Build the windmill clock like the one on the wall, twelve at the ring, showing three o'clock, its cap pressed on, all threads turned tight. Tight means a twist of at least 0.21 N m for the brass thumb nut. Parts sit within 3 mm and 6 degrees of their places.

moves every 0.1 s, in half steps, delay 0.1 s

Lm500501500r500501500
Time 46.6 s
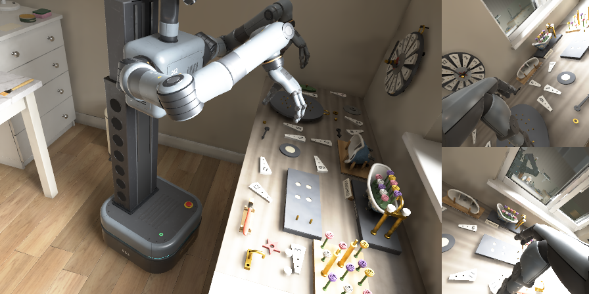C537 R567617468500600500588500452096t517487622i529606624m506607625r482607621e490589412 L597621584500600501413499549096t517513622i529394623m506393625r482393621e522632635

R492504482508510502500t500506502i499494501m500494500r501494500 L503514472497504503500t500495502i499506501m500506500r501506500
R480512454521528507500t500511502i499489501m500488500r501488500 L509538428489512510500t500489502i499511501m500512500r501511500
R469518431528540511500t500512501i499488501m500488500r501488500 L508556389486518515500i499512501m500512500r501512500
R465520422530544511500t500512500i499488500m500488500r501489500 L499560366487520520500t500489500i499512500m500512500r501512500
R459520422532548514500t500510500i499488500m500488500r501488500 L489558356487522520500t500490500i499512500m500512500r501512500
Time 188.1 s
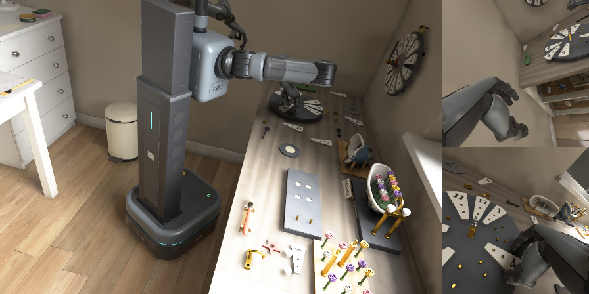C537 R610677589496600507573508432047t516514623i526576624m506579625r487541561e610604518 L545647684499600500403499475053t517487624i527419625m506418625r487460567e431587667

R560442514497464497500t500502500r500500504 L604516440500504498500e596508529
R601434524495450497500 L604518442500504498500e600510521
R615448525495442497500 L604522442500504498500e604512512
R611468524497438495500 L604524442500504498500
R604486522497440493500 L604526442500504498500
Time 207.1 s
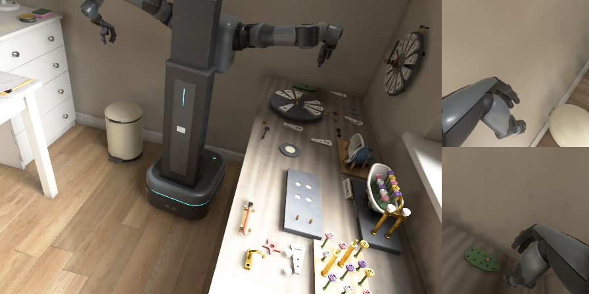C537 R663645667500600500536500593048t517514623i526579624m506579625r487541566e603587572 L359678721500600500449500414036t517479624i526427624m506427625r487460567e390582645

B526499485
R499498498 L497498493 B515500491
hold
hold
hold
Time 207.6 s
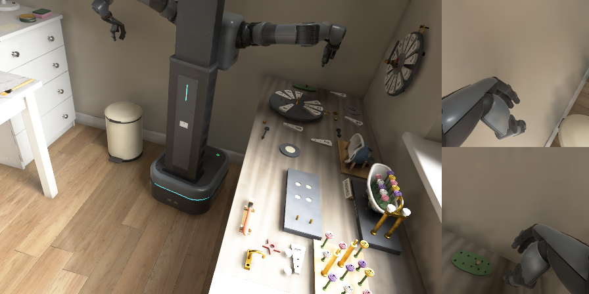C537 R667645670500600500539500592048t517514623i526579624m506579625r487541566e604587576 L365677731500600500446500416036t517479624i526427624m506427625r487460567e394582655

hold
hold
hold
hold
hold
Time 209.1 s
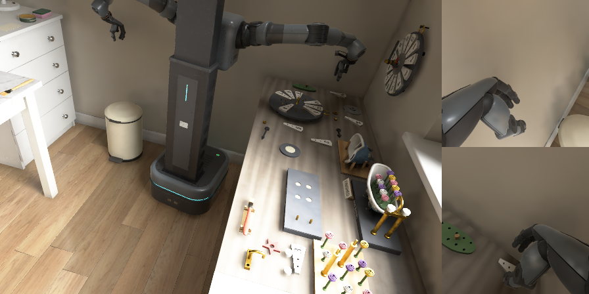C537 R697664664498600500519500598054t517512623i527582624m506583624r487541566e623590598 L365677731500600500446500416036t517479624i526427624m506427625r487460567e393582655

R575542485499486498500
R560530489500490498500
R542518498501492496500
R521510497500496498500
R507502496
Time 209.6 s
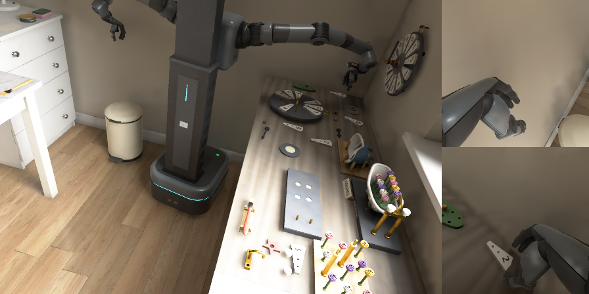C537 R710672663500600500509500600054t517512623i527582624m506583624r487541566e630596619 L365677731500600500446500416036t517479624i526427624m506427625r487460567e393582655

hold
hold
hold
R499510504
R499520512
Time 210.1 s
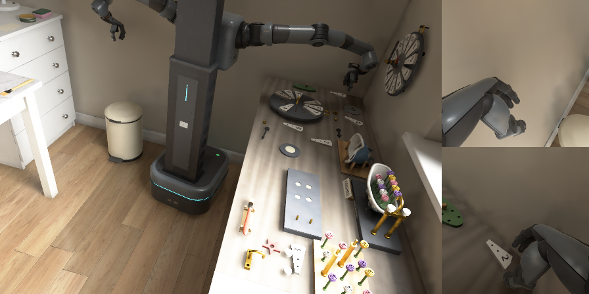C537 R711672663500600500510500600054t517512623i527582624m506583624r487541566e631598620 L364677731500600500446500416036t517479624i526427624m506427625r487460567e393582655

R497536520
R496546524500502500500
R498550518
R500546508
R501536502
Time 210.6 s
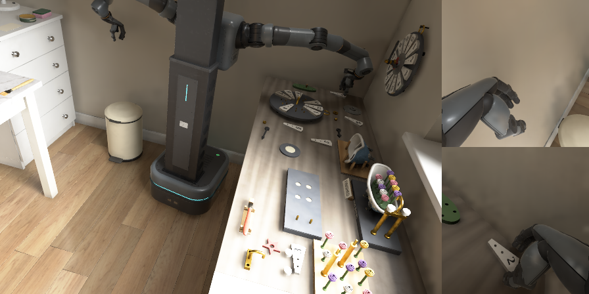C537 R710683667500600500510500599054t517512623i527582624m506583624r487541566e632603623 L364677731500600500446500416036t517479624i526427624m506427625r487460567e393582655

R500528500
R500518500
R498510500
hold
R500504500
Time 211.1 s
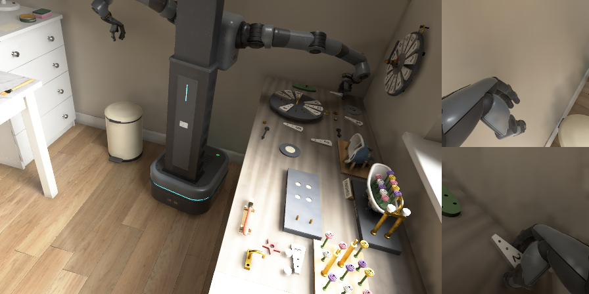C537 R710688667500600500511500599054t517512623i527583624m506582624r487541566e632608625 L364677731500600500446500416036t517479624i526427624m506427625r487460567e393582655

R500504500
Ri500500501
Rt500504501i500497501m500498501
R500500500t500506500i499495500m500495500e500502492
R500498500m500495500e498500489
R500498498t500504500i500495500m500495500e500500492
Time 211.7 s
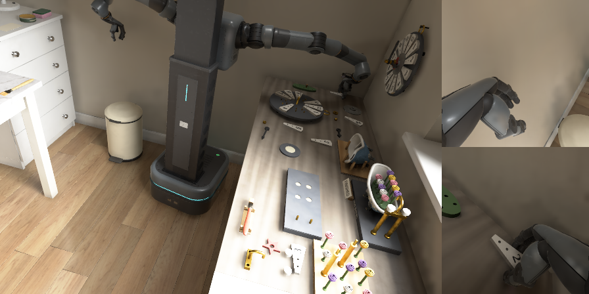C537 R710688667500600500510500599046t517516624i526578624m506578625r487541566e632608623 L364677731500600500446500416036t517479624i526427624m506427625r487460567e393582655

Rt500504500i500495500m500495500e499500496
Ri500495500m500495500
R500500500t500504500i500495500m500495500
R500504500t500504500i500495500m500495500
R500508500t500499500i500498500m500499500e499510494
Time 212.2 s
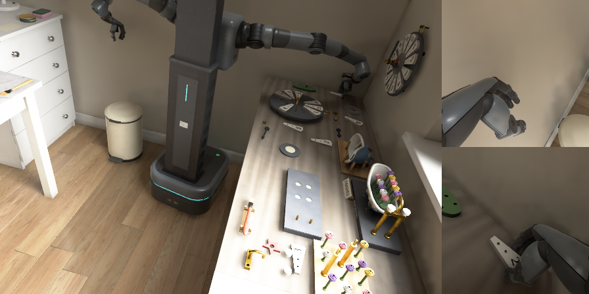C537 R710688667500600500511500599036t517520624i526573625m506572625r487541566e632608623 L364677731500600500446500416036t517479624i526427624m506427625r487460567e393582655

R500508500t501509498i500496499m500496498r500500499
R500510498t502520495i499493498m500492497r500500497
Rt502527493i499488497m500488496
R500508498t502525493r500500497
Ri499487497m500487496r500500497e499506494
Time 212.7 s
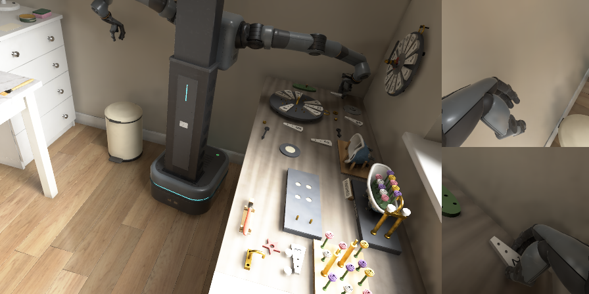C537 R710688667500600501511499599032t517523623i526571624m506571624r487541563e632609622 L364678731500600500446500416036t517479624i526427624m506427625r487460567e393582655

R500506498
Rr500500497
hold
Rr500501497
hold
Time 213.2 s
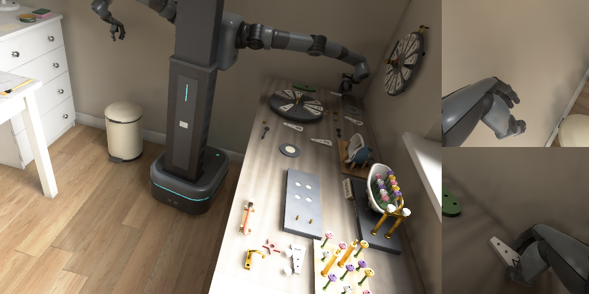C537 R710688667500600501511499599032t517523623i526571624m506571624r487541559e632610621 L364678731500600500446500416036t517479624i526427624m506427625r487460567e394582655

hold
R500502498r500501498
R499492496498502500500
R490468483498510500500e493460451
R479442468500520500500
R463424448500530498500
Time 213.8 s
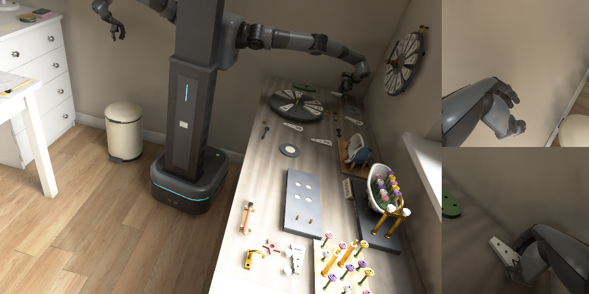C537 R709684665500600499516501599032t517523623i526571624m506571624r486543556e630601612 L365677731500600500446500416036t517479624i526427624m506427625r487460567e394582655

R450420435502540499500
R441424427502546500500
R438432422500550502500e415404426
R450452435500540502500e427434446
R466476459502526500500e454464469
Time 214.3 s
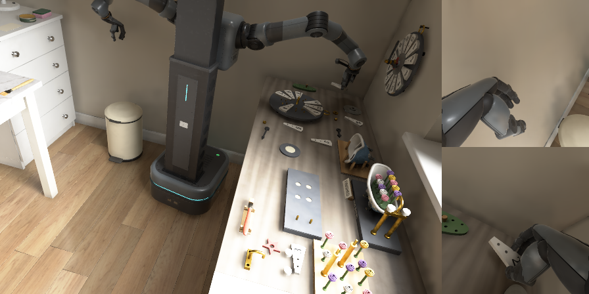C537 R696666648501600500550500586032t517523623i526571624m506571624r486543556e614578593 L364677731500600500446500416036t517479624i526427624m506427625r487460567e393582655

R484494480500514502500e478484487
R497502495500504502500
hold
hold
R500498500
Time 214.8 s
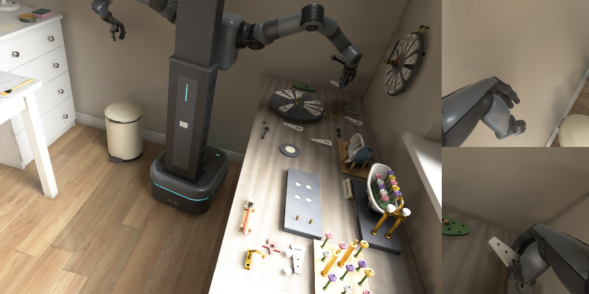C537 R692663642500600500561500579032t517523623i526571624m506571624r486543556e608573589 L365677731500600500446500416036t517479624i526427624m506427625r487460567e393582655

R500498500 B497500500
B490500500
B481500500
B471500501
B462500502
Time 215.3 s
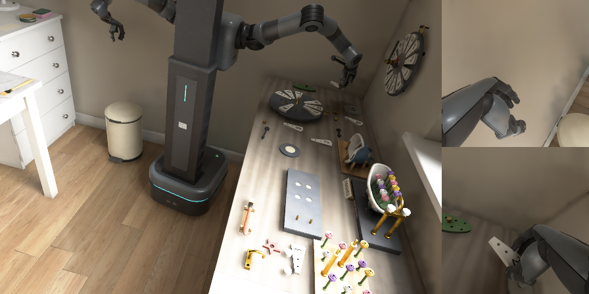C537 R690663637500600500561500579032t517523623i526571624m506571624r486543556e605573582 L363677727500600500446500416036t517479624i526427624m506427625r487460567e391582648

B454500502
B447500502
B441500502
B437500501
B434500501
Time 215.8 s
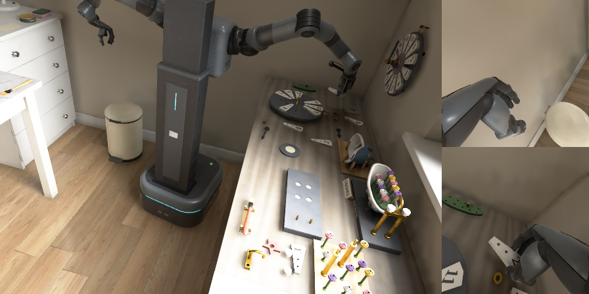C537 R680663614500600500561500579032t517523623i526571624m506571624r486543556e596573561 L353677703500600500446500416036t517479624i526427624m506427625r487460567e382582627

B432500500
B432500500
B433500500
B436500500
B440500500
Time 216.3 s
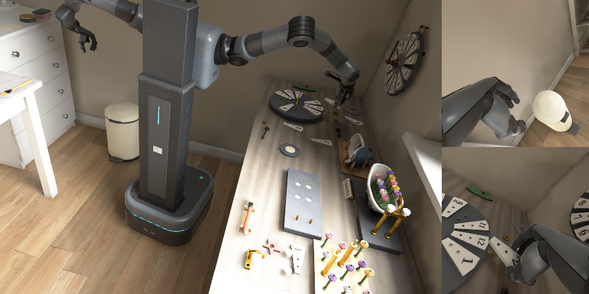C537 R666662580500600500561500580032t517523623i526571624m506571624r486543556e582573527 L339677669500600500446500416036t517479624i526427624m506427625r487460567e368582593

B446500500
B452500500
B460500500
B468500500
B477500501
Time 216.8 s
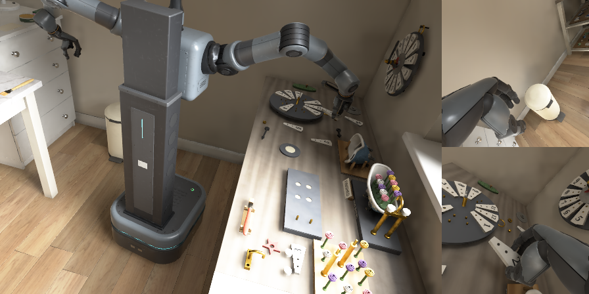C537 R655662554500600500561500580032t517523623i526571624m506571624r486543556e571573501 L328677642500600500446501416036t517479624i526427624m506427625r487460567e357582566

B488500500
hold
hold
hold
hold
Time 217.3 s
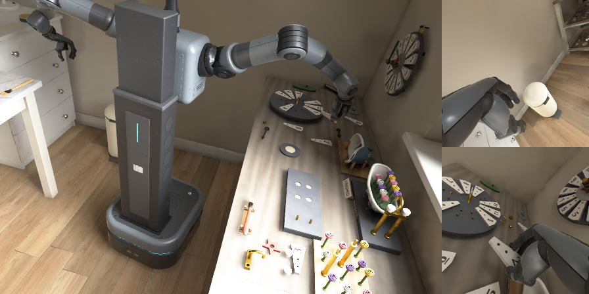C537 R653663549500600500560500580032t517523623i526571624m506571624r486543556e569573495 L325677637500600500446500416036t517479624i526427624m506427625r487460567e355582560

hold
hold
hold
hold
hold
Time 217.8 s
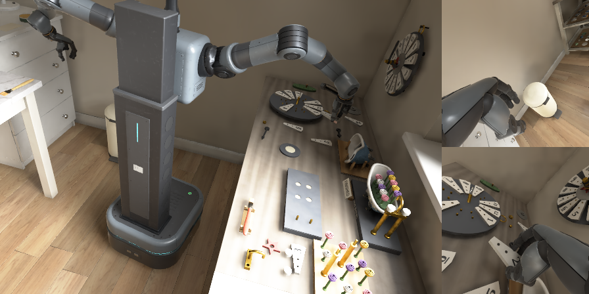C537 R653663548500600500561500580032t517523623i526571624m506571624r486543556e569573495 L326677637500600500446500416036t517479624i526427624m506427625r487460567e355582560

hold
R496492509500504500500
R489482522500508500500
R478474540500516500500
R470468557500522500500
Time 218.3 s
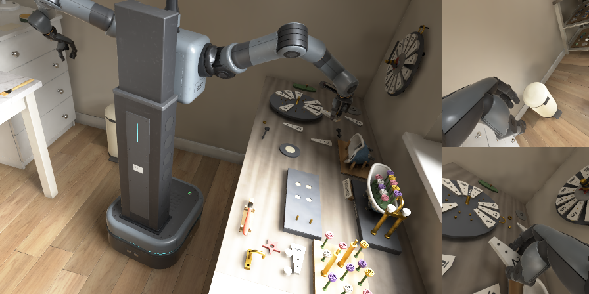C537 R652661550500600500563500578032t517523623i526571624m506571624r486543556e568571496 L326677637500600500446500416036t517479624i526427624m506427625r487460567e355582561

R469480561500522500500
R473496555500520498500
R476508548500518498500
R483514539500516500500e491470572
R492512527500514500500e497488538
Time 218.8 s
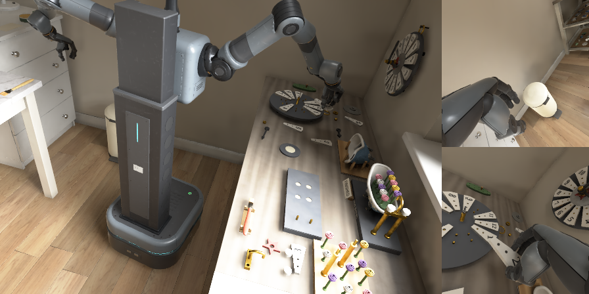C537 R644658566501600499578500563032t517523623i526571624m506571624r486543556e563557516 L326677637500600500446500416036t517479624i526427624m506427625r487460567e355582560

R492510519502508500500e502498511
R487512513503506503500e506508483
R487512511501506502500e513522456
R490512514502506500500e519532447
R494510517502506499500
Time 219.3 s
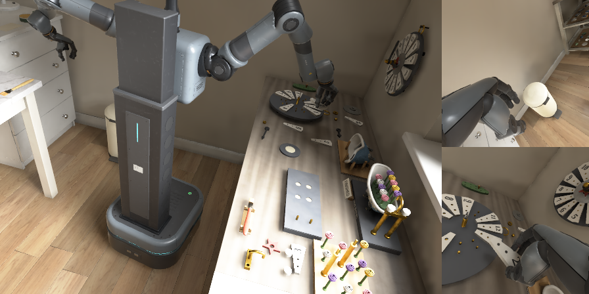C537 R641660570499600499582501557032t517523623i526571624m506571624r486543556e564559513 L326677637500600500446500416036t517479624i526427624m506427625r487460567e355582560

R494512517500506498500
R484530533500514500500
R473552553500522500500
R473556553500520500500
R483546537500514498500
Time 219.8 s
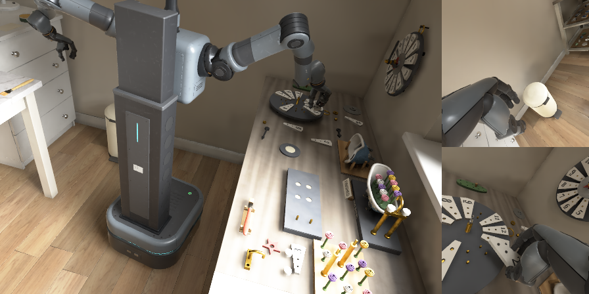C537 R637668579500600500588500548032t517523623i526571624m506571624r486543556e572569505 L325677637500600500446500416036t517479624i526427624m506427625r487460567e355582561

R492530519
R496516507502502500500
hold
hold
R500500498
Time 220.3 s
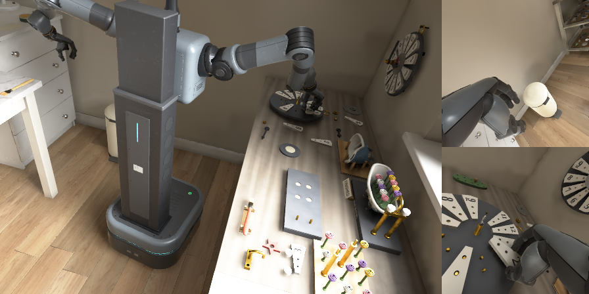C537 R635675584500600501591500542032t517523623i526571624m506571624r486543556e578577506 L326677637500600500446500416036t517479624i526427624m506427625r487460567e355582560

hold
hold
R498506500500502500500
R497510497500504500500
R497516497500504498500
R499518498
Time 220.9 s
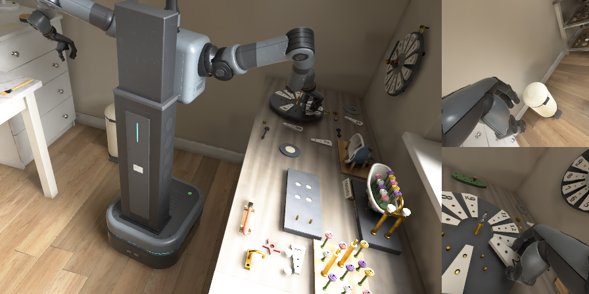C537 R634677584500600501592500540032t517523623i526571624m506571624r486543556e578577506 L326677637500600500446500416036t517479624i526427624m506427625r487460567e355582560

R500516500500502500500
R500512500
R500508500
R500506500
R500504500
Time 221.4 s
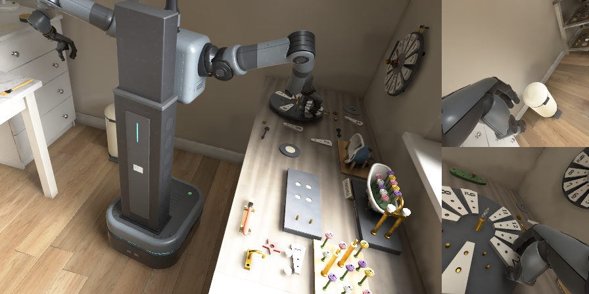C537 R634680583501600501592499539032t517523623i526571624m506571624r486543556e580579506 L326677637500600500446500416036t517479624i526427624m506427625r487460567e355582560

hold
hold
hold
Rt501512498i500494499m500493498 L501492502
Rt500499500i500499500m500499500 L506478510500498500500e507484504
Ri500501500m500501500 L518456529500494500500e514468511
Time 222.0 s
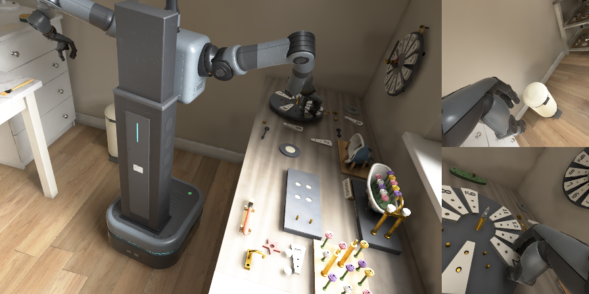C537 R634681583501600501592499539032t517523623i526571624m506571624r486543556e580580506 L326677637500600500446500416036t517479624i526427624m506427625r487460567e355582560

R500500500t500499500i500502500m500502500 L531438551500490500500e519456517
Ri500502500m500502500 L543426570500488500500e522454522
R500498500 L551424582500486500500
R500496500 L555438587500484498500e510480519
R500488500i500499500 L555454589500484498500e496500518
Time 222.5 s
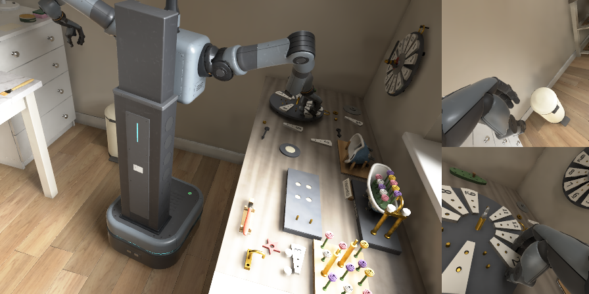C537 R634680583501600501592499539037t516520623i526573624m506574625r486543556e580580506 L334660652500600500455500411036t517479624i526427624m506427625r487460567e360571565

R502472499 L555472589500484500500e488510524
R508452500500502500500t500499500r500499503 L558486586500482500500e491510531
R516434500500504500500i500501500r500498506 L567494573502482499500e500498535
R523422497500506500500r500497507 L578498562502482500500
R526416496500508502500r500499506 L587498547502482500500
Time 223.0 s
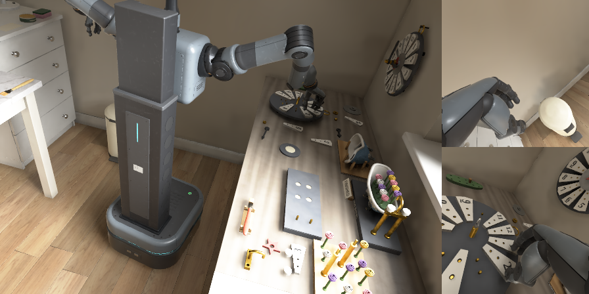C537 R637668583501600501593499537037t516520623i526573624m506574625r487541560e575572505 L353653677500600500471500404036t517479624i526427624m506427625r487460567e360570575

R528416496500508502500r500500504 L594500537500484500500
R525420498500506500500r500501503 L590500529500484500500
R523428499498506500500r500500502 L584502526500486498500
R516448500 L581502523502486499500e533472533
R509470498500502500500 L577500522502486499500e523484526
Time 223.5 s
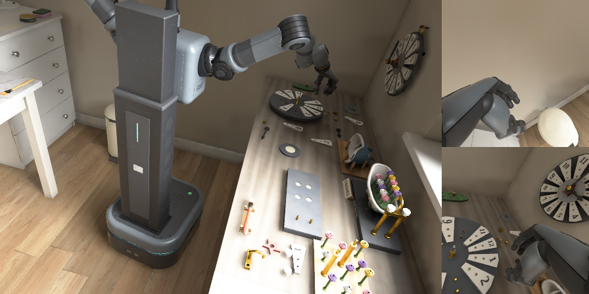C537 R643647582500600500595500531038t516519623i526574624m506574625r487540566e570568504 L377653686499600499485499401036t517479624i526427624m506427625r487460567e369560585

R503486497500502500500 L581500521500486498500e503504523
L577500522500486498500e477528521
L555498519502490499500e474530516
R500500502 L532496514502494499500
L516498504
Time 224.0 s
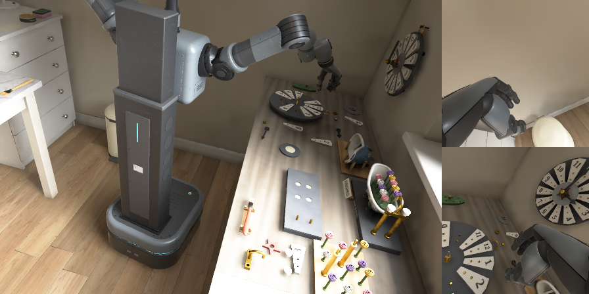C537 R644645582500600500595500530038t516519623i526574624m506574625r487540567e570567504 L395653691500600500495500400036t517479624i526427624m506427625r487460567e367564590

hold
L500500500
hold
hold
B495500500
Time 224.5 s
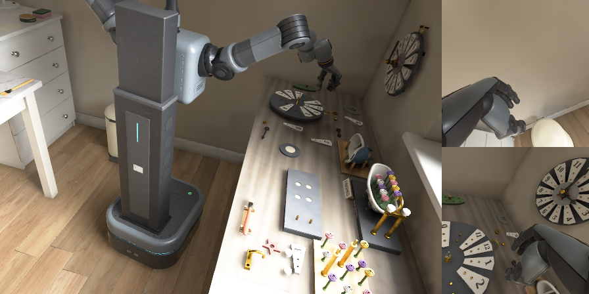C537 R644645582500600500595500530038t516519623i526574624m506574625r487540567e570567504 L397653691500600500496500400036t517479624i526427624m506427625r487460567e366565591

B487500501
B478500502
B470500503
B461500504
B454500506
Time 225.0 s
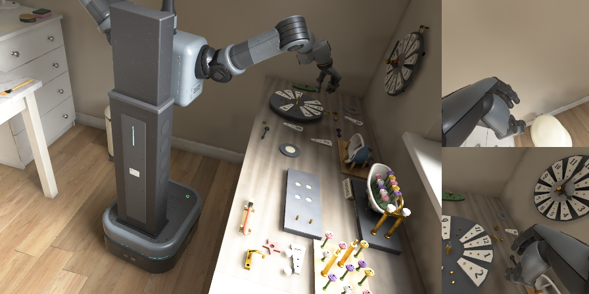C537 R641645575500600500595500531038t516519623i526574624m506574625r487540567e567567496 L393653683500600500496500400036t517479624i526427624m506427625r487460567e363565582

B447500506
B441499506
B437499506
L499498498 B434499506
B432500504
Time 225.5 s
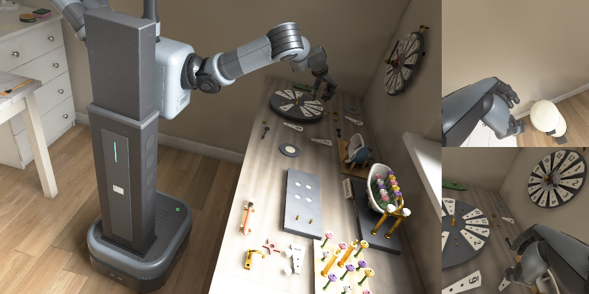C537 R627645548500600500594500533038t516519623i526574624m506574625r487540567e554567465 L377653650500600500499500400036t517479624i526427624m506427625r487460567e348565545

B432500505
B432500506
B433499507
B436499506
B440500505
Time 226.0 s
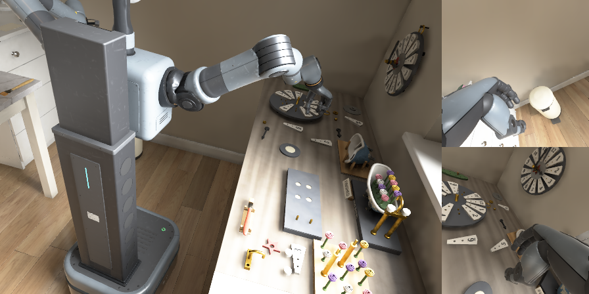C537 R613645517500600500594500535038t516519623i526574624m506574625r487540567e542567433 L360653613500600500501500400036t517479624i526427624m506427625r487460567e334565508

B445500503
B451500504
B459500505
B467500503
B475500502
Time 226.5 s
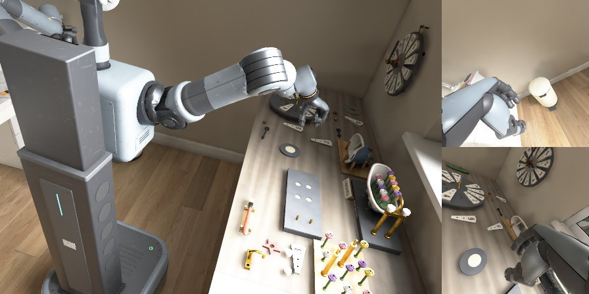C537 R604645495500600500593500537038t516519623i526574624m506574625r487540567e535567413 L350653588500600501502501400036t517479624i526427624m506427625r487460567e326565486

B483500502
B492500501
B498500498
B501500493
B501500486
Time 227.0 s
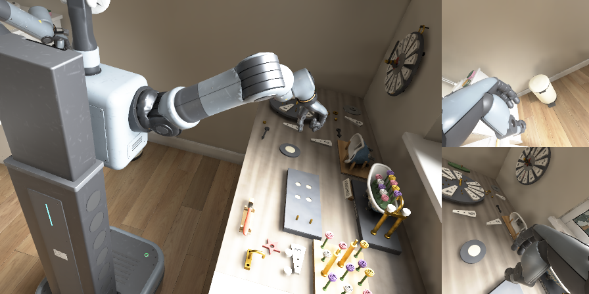C537 R601645489500600500593500537038t516519623i526574624m506574625r487540567e533567406 L347653581500600501503501400036t517479624i526427624m506427625r487460567e324565478

B500500478
R501500496 B500500472
R501500496 L502498499 B500500467
B500500463
R500500500 B500500458
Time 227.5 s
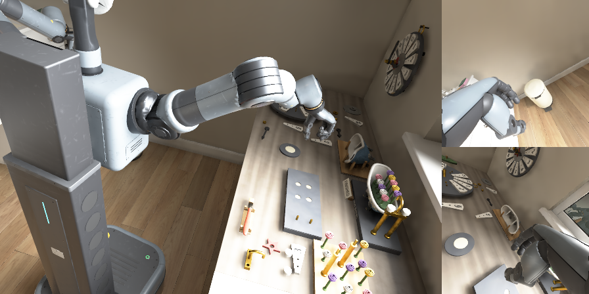C537 R606645471500600500596500528038t516519623i526574624m506574625r487540567e529567394 L362653588500600500493500400036t517479624i526427624m506427625r487460567e330565489

L500500500 B500500453
B500500447
R500500498 B500500443
L502500500 B500500439
R500500498 B500500435
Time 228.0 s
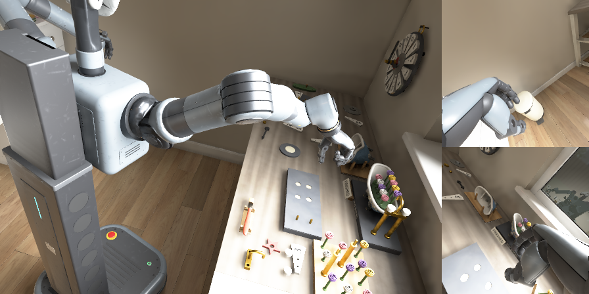C537 R611645435500600500600500509038t516519623i526574624m506574625r487540567e520567373 L394653597500600500474500403036t517479624i526427624m506427625r487460567e344565507

B500500430
B500500426
B500500424
B500500422
B500500419
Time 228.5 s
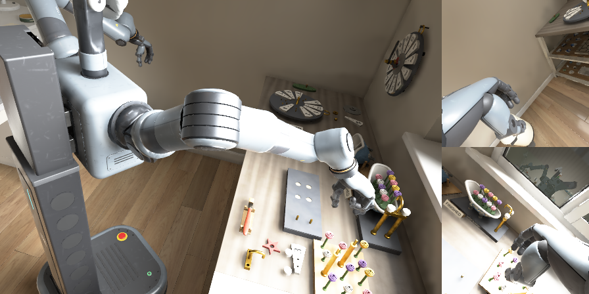C537 R607645389500600500599500484038t516519623i526574624m506574625r487540567e505567354 L436653599500600500452500413036t517479624i526427624m506427625r487460567e363565523

L500500500 B500500417
B500500415
R499500498 B500500415
B500500414
B500500414
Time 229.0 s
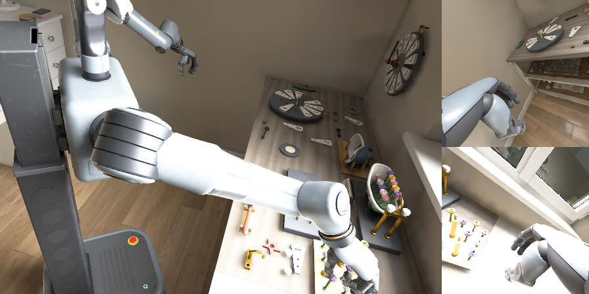C537 R582645329500600500588500452038t516519623i526574624m506574625r487540567e471567329 L493653584500600500425500434036t517479624i526427624m506427625r487460567e401565539

B500500414
B500500415
B500500416
B500500418
B500500420
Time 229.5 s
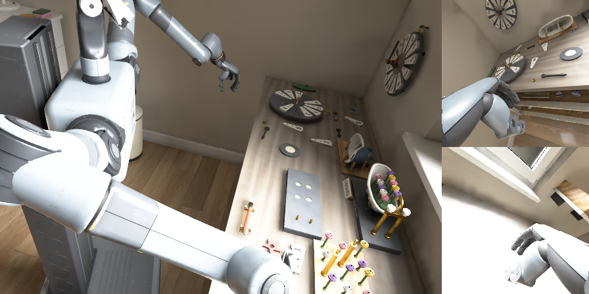C537 R547645288500600500570500429038t516519623i526574624m506574625r487540567e444567320 L534653558500600500409500458036t517479624i526427624m506427625r487460567e430565540

B500500423
B500500426
R502500500 B500500429
B500500433
B500500437
